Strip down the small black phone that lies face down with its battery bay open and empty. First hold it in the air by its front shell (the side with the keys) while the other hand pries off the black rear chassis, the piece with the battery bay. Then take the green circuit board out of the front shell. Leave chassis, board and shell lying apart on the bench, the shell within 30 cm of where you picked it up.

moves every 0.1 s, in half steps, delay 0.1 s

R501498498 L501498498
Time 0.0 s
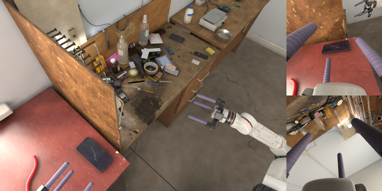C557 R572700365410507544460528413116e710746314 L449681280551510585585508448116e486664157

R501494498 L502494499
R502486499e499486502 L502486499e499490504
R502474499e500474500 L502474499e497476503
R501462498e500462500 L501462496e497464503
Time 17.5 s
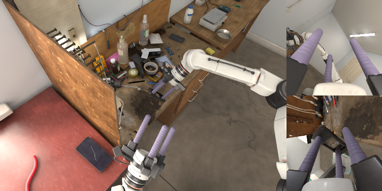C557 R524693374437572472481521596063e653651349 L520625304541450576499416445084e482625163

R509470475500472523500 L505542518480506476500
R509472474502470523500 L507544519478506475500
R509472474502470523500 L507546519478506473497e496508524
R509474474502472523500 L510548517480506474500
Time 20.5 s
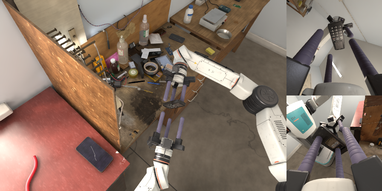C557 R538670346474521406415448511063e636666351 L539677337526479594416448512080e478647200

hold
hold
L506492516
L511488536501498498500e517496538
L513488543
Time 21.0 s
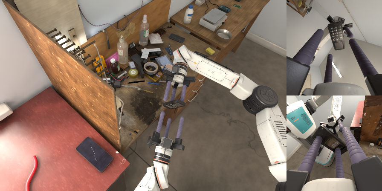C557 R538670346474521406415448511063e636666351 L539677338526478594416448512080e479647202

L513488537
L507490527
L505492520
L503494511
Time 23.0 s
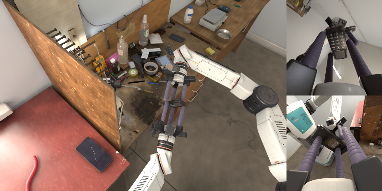C557 R538670346474522406415448511063e637666351 L542674349526478594415449511065e483647211

R504496516506504500500
R505496518509504498500
R504494507506504500500
R506494510506504500500
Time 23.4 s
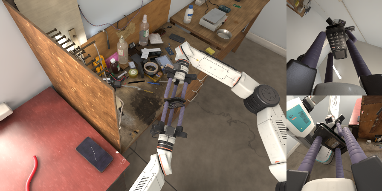C557 R539670350472526408415448511063e637664351 L542675349525478594415449511065e483646210

R505494512e492504498
R505494512502502499500 L501498498
R503496511
R504494509502500501500
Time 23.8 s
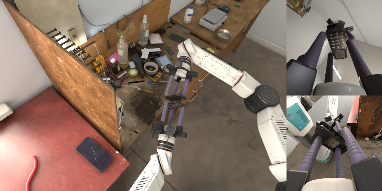C557 R540669353470529409415449512063e637664351 L542675349525478594415449511065e483646210

hold
hold
R501496496
hold
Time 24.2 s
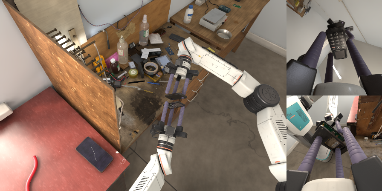C557 R541669355470529409415448511063e636664351 L542675349525478594415449511065e483646210

R501498498 L501498498
R498502508502506494500 L497502503498500506500
R496506522504512487500 L492508512497498512500
R496510536506518479500 L490516520497496518500
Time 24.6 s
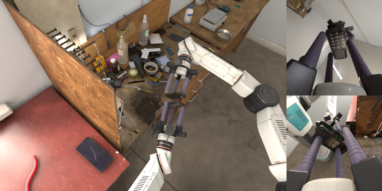C557 R540669356468531410414451514063e636663351 L542675350526480594417446511065e483646211

R496516545509522475500 L491522525496496522500
R496520546509524474500 L488526528494496523500e524480527
R496524546510524472500 L486526527494496523500e526480528
R498526545510524472500 L489526526496498524500e524486527
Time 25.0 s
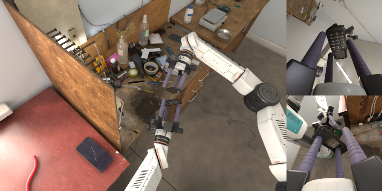C557 R539673367461542418409467526063e634660351 L539681356526487596426434511065e487642215

R498528543509524474500 L489530526495498526500
R499532541509524474500 L488532528495498526500
R501534540510524472500 L488532528494498523500
R501536540510524472500 L489534526494498523500
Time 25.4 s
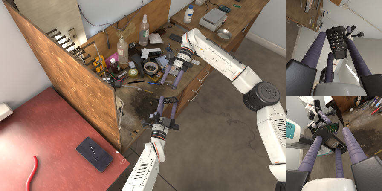C557 R539680377458556429410484541063e632658350 L537688363527496596440421513065e492640221

R502540538510524472500 L489536526496500524500
R503542536510524472500 L489538526496500524500e528504535
R503544534512524472500 L487540525496500524500e530504535
R506546531512522472500 L489540526496500524500
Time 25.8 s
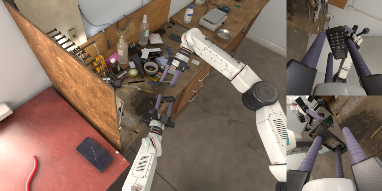C557 R539690387459569440417500556063e629656349 L534697369527504596455412516065e497639227

R507548529510522472500 L489544526493502525500
R507552529510524472500 L487546525493502525500
R507554527510524472500 L487546525496502524500
R508554525510522472500 L489546526496502524500e529526537
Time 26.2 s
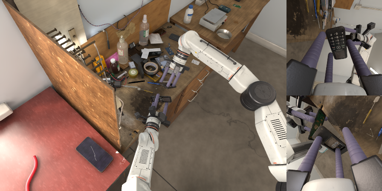C557 R541702394467581452430512570063e626655349 L531707376527513595472406521065e503642234

R508556523510522472500 L489548526496502524500e535526539
R507560519510522472500 L489550526496502524500
R509562519512522472500 L489552526496504524500
R508562515512522472500 L487554525494504523500
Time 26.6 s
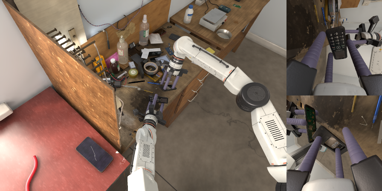C557 R542715400478590463447521582063e621656348 L529719383526521594490403524065e509647241

R509560511509522474500e462528496 L489552524494504523500
R506548502508518477500 L493542519497504518500e515550521
R503532490506512485500 L495528511499502512500e505542512
R498510483504506493500 L495512503498500506500e503524505
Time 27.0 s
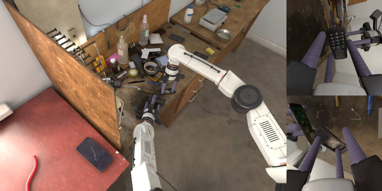C557 R543728402490595471463524590063e616660347 L526730388526528592506404528065e514656246

R499498481 Le505512505
R500496485
hold
hold
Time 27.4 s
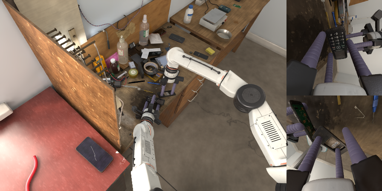C557 R543729399492596472465523591063e618658348 L526731389525529592507404528065e514658247

hold
hold
R501494496
L502496494
hold
